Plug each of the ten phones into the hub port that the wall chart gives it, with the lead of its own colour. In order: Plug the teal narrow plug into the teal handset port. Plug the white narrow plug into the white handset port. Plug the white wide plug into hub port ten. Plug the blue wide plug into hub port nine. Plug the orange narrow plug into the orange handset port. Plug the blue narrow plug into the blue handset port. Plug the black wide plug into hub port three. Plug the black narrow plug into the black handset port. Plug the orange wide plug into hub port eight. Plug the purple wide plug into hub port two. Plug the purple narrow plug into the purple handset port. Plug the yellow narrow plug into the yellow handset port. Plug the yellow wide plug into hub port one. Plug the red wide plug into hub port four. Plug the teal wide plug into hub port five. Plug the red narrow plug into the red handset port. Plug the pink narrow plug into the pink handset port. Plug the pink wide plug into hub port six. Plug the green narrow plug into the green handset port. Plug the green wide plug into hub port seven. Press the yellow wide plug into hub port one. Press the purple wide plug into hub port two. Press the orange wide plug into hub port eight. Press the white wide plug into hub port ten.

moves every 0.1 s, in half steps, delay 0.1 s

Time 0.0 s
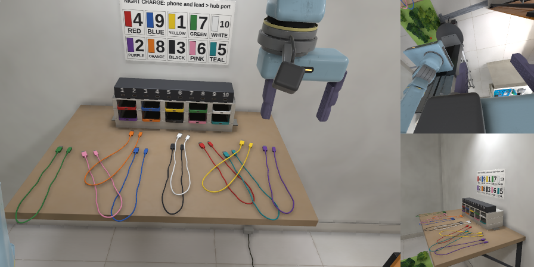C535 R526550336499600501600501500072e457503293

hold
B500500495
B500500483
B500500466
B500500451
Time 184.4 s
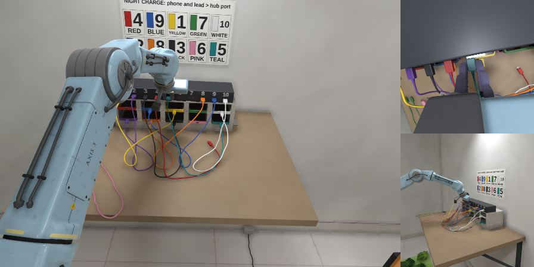C535 R475616475499584554600502499015e457553370

R500500513
hold
hold
R501500516
R500500520
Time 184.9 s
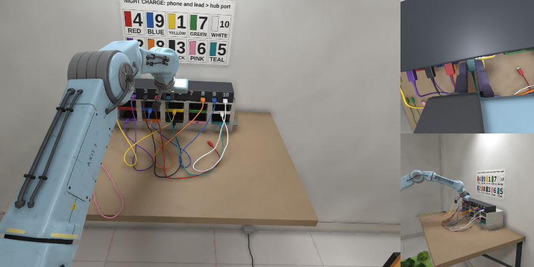C535 R475616475499584554600502499015e457554371

hold
R501500518
hold
hold
R500500507
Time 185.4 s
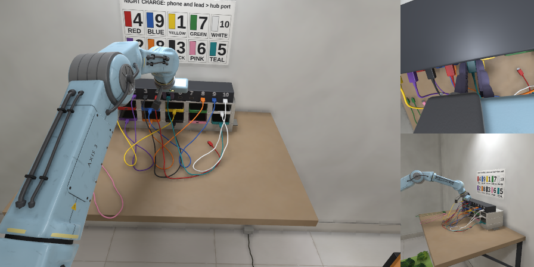C535 R475616476499584554600502499015e457555372

R500500500
R501500496
R501500496e495494496
Re493498500
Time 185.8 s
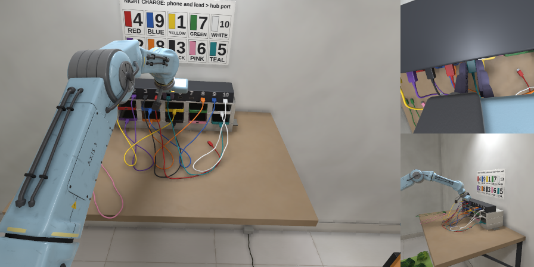C535 R475616476499583556600501499015e457553371

R499500494
hold
hold
R500500497
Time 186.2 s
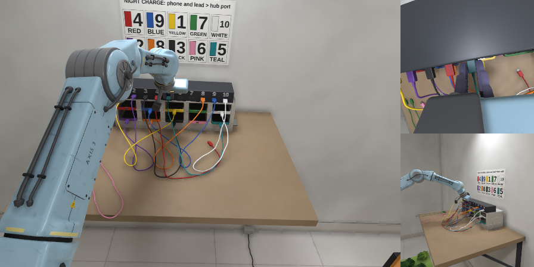C535 R475616476499583556600501500015e456553371

R500500500497500500510
R500500500497500500508
hold
R500500500500500500500
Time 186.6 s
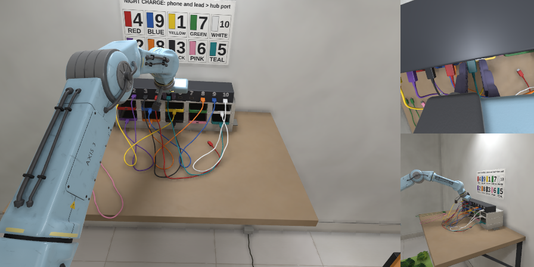C535 R475616476499583555600501500023e456554371

R501498498
R499488492
R499478484
R509470472497498500500
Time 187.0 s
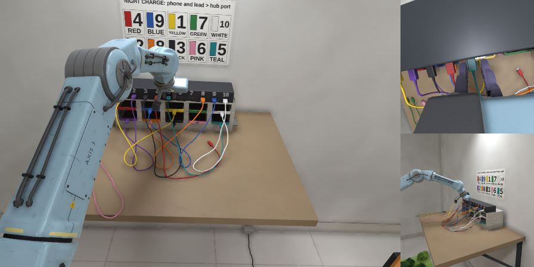C535 R475615475499583555600501499023e456553370

R525470461493494500496
R549482449488490499500
R567496443486486499500
R579504447481484498500
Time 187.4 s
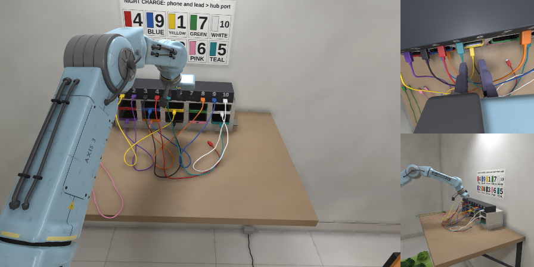C535 R482609465497587550600501505019e460545365

R582506449478482499500
R579506450481482498500
R581506447481482498500
R580502448481484495500
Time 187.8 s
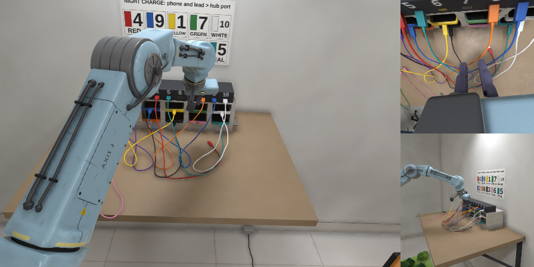C535 R500610454492593537598501518019e471545362

R579504447481484495500
R580504445482482494500
R577504446482484494500
R567506453484486495500
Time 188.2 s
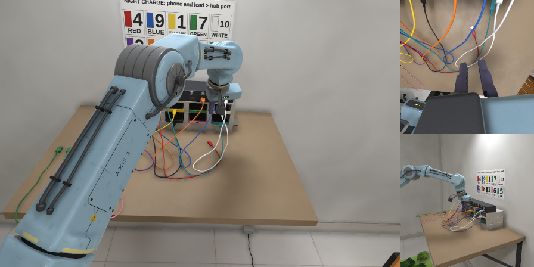C535 R517611442492597523595501531019e481548360

R556504460488488496500
R542502472491492495500
R523502483494496498500
R509502495
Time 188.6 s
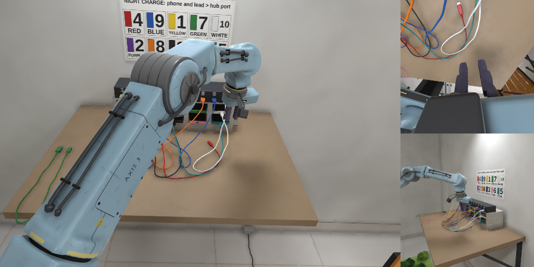C535 R528611434494599514593501538019e488550359

R504500498498498499500
hold
R499500502500500500500
R500500500
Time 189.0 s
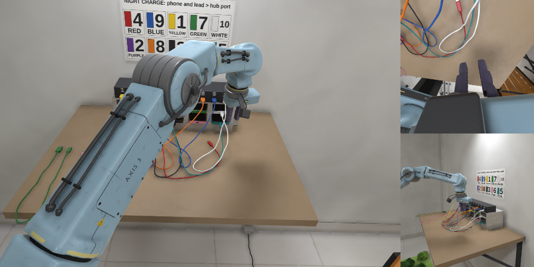C535 R528612434494599513592501539019e488551359

hold
hold
R495500496508502503504
R487500490517506508500
R481498483527510511500e494438455
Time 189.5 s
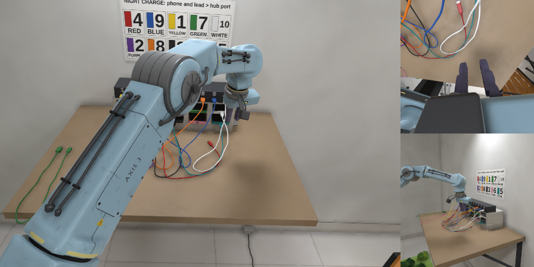C535 R528612433492598517593501538023e488549358

R475500480536512512500e497432442
R470500477542514515500e506432429
R469498471546516515500e518438421
R472504481539514512500
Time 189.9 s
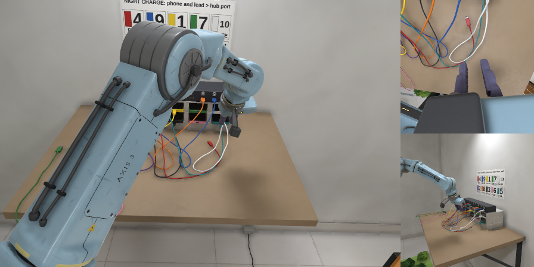C535 R523612429487591540595501530023e488536346

R478516496525510507500
R484532518514504505500
R487546533
R490554543
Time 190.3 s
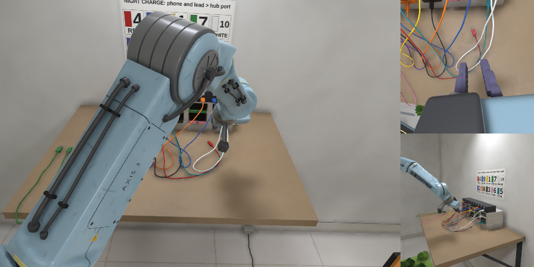C535 R517616429485579559597501523023e493532338

R486556547
R489554544
R489554544
R489554544
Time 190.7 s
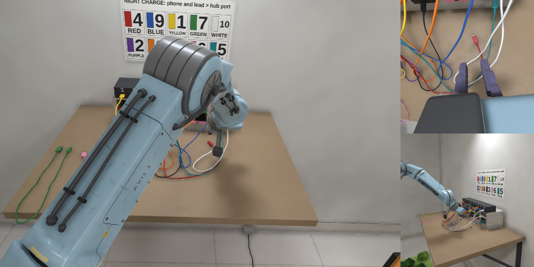C535 R515627438484579559597502523023e495541346

R489554544
R490554543
R489554544
R491550541
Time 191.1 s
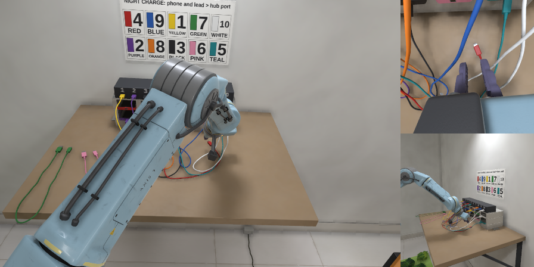C535 R513640449484579559597502523023e496553355

R494544534
R507526518501500498500
R519510505
R521502499
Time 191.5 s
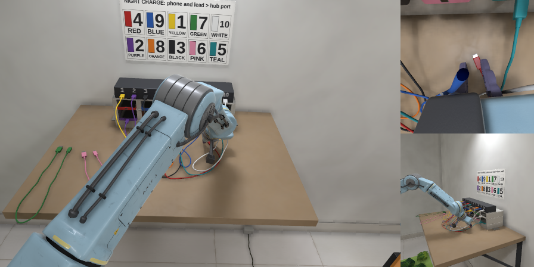C535 R513648455485579559597501523023e495562362

hold
R502506501
R500514500
R500518500
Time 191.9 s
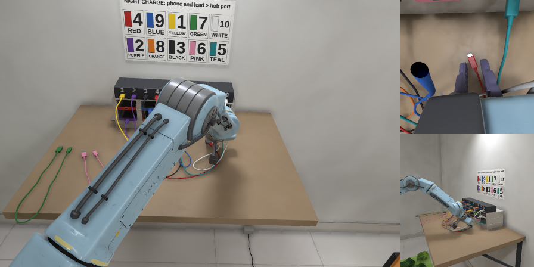C535 R515649455485579559597501523023e497564361

R500514500
R500506500
R500504500500500500477
hold
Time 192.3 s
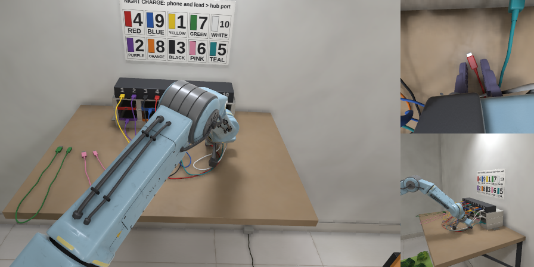C535 R515651455485579560597501523023e498565362

hold
hold
hold
hold
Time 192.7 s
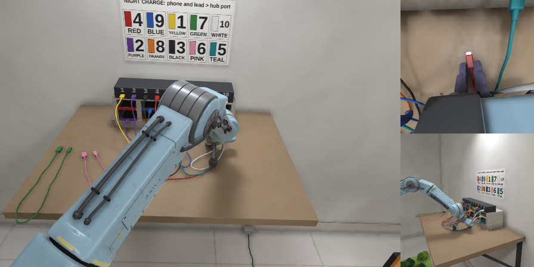C535 R515651455485579560597501523011e498565362

R494488498
R489470494
R493446480
R502432461e489432469
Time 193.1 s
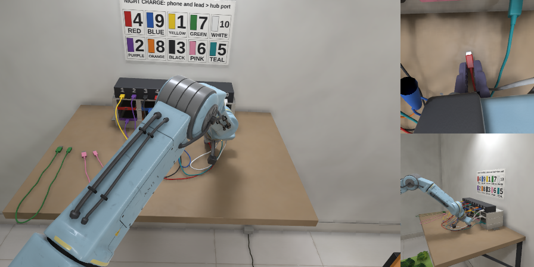C535 R513647454485579560597501523011e497563361

R507422448e490422457
R507416442e493420447
R495418441499502502500
R480422441499506502500
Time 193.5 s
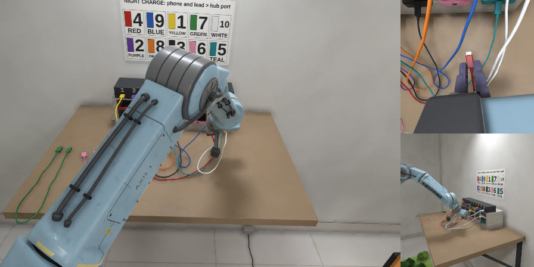C535 R515630442485579560597501523011e495546352

R449434448500510500500
R427446457500512500500
R411454464498514499500
R407460474498512499500
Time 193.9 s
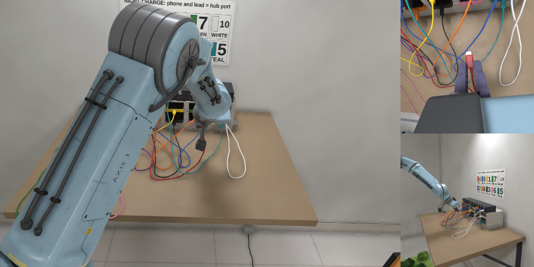C535 R503616432490579561599501515011e486530340

R403466486499512502500
R401474494499510502500
R397480506500508500500
R396486514500506500500
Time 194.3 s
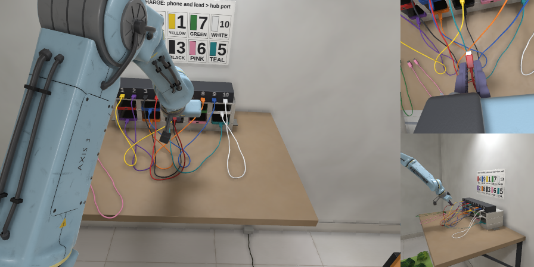C535 R481609429495579561600501507011e470520336

R398488518500506500500
R401490520500506500500
R403492531500506500500
R409496546501506498500
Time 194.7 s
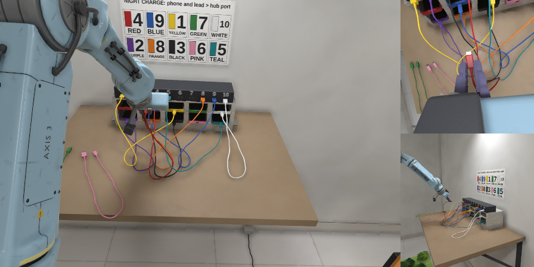C535 R459607433498579561600502502011e452518337

R422500566
R437504578
R452510579
R461510574
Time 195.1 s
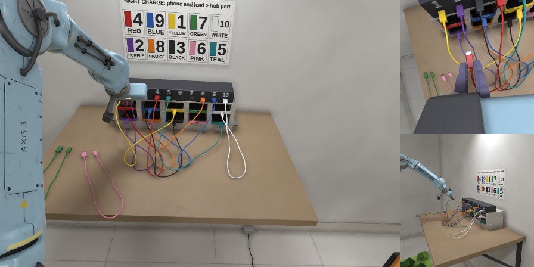C535 R444607448499579561600501500011e435524346

R474506553
R484504533
R493502515
R499500504
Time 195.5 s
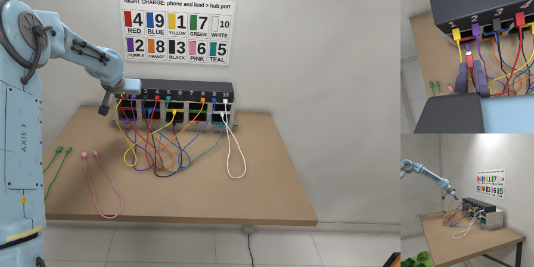C535 R439609458499579561600501500011e428533354

hold
hold
hold
R500512503
R499526504
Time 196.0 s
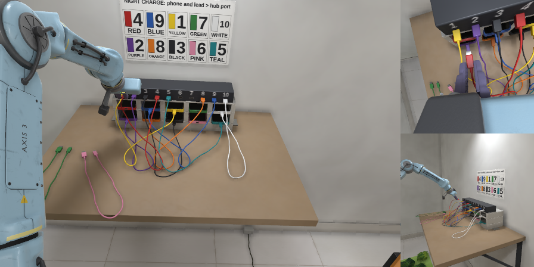C535 R439609458499579561600501500011e428534355

R498544509
R497556510
R497560513
R497558513
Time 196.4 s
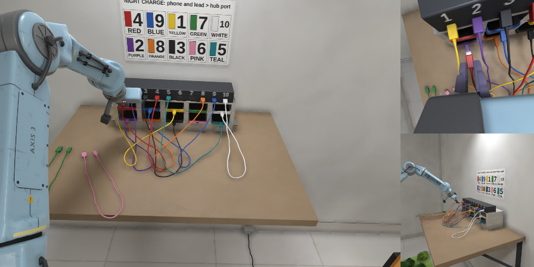C535 R438619461499579561600501500011e429538358

R492548517
R487534523
R487520520
R489510514
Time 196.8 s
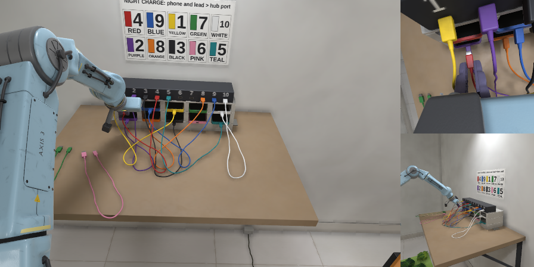C535 R436628465499579561600501500011e430545364

R494502508
hold
hold
hold
hold
